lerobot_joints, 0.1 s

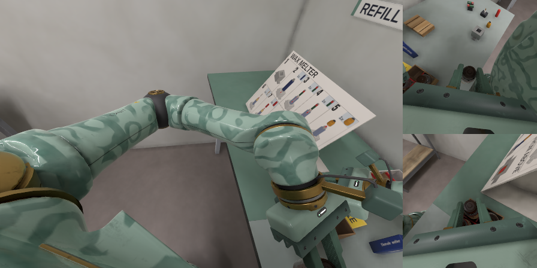R joints 63 52 -70 110 -101 55 -51, 469 -102 942, 14 73 -67, 98 -18 2, 30. L joints 78 16 -77 122 -108 71 -38, 256 -113 1043, -35 -64 -68, -88 48 0, 30. Torso joints 326. Base. Camera 139 41 1363, 59 36 -73, 52 -85 0
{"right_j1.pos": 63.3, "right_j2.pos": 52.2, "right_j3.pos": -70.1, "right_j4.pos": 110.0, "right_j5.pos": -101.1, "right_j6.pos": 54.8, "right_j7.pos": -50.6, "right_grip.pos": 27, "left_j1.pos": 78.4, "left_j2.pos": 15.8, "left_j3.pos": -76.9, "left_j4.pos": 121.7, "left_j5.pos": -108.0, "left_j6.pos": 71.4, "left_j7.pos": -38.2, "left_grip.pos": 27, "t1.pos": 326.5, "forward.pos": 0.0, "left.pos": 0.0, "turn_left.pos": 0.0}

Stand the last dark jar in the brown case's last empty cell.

{"right_j1.pos": 62.7, "right_j2.pos": 51.9, "right_j3.pos": -70.4, "right_j4.pos": 109.5, "right_j5.pos": -101.4, "right_j6.pos": 54.2, "right_j7.pos": -50.9, "right_grip.pos": 0, "left_j1.pos": 78.4, "left_j2.pos": 15.8, "left_j3.pos": -76.9, "left_j4.pos": 121.7, "left_j5.pos": -107.9, "left_j6.pos": 71.3, "left_j7.pos": -38.2, "left_grip.pos": 0, "t1.pos": 326.6, "forward.pos": 0.0, "left.pos": 0.1, "turn_left.pos": 0.0}
